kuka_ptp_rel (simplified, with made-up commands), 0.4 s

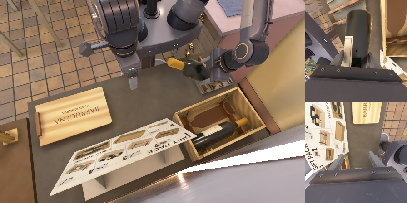R joints -45 13 -45 93 -11 77 89, 423 -248 1157, 0 0 -100, -100 -7 0, 80. L joints -27 42 -15 86 9 76 84, 432 48 1029, -36 -21 -91, 89 -36 -28, 71. Torso joints 569. Base. Camera 721 -296 1625, -36 17 -92, 34 94 4

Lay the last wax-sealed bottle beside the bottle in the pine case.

L: PTP_REL {A1 -1.92, A2 6.53, A3 -6.37, A4 -10.62, A5 -6.85, A6 1.00, A7 8.59}
L: GRIP(61.0)
